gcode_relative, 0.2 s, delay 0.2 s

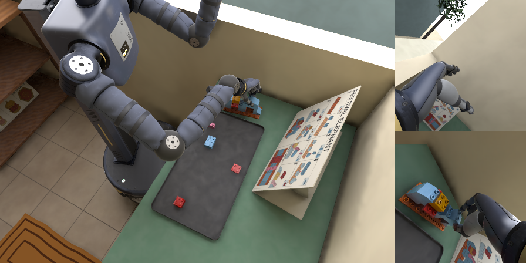R 599 6 870, 48 -9 -87, 19 98 0, 16, tips 15 24 124, 15 67 125, 6 45 63, -10 43 56, -22 41 51. L 602 9 1359, 30 -95 -1, -95 -30 5, 96, tips 15 12 123, 21 -106 124, 4 -106 125, -13 -107 122, -28 -104 102. Camera 520 -726 1785, -12 51 -85, 99 14 -5

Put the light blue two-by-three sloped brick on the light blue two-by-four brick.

T1 G91 G1 X-0.2 Y-0.8 Z-0.4 A0.0 B0.0 C0.0 S26.3
T1 M100 (thumb) -0.1 -5.5 0.1
T1 M100 (index) 0.5 6.0 0.1
T1 M100 (middle) 0.0 -1.0 5.1
T1 M100 (ring) 0.1 -2.3 3.2
T1 M100 (little) -0.4 0.0 3.0
T2 G91 G1 X-0.1 Y-0.2 Z0.0
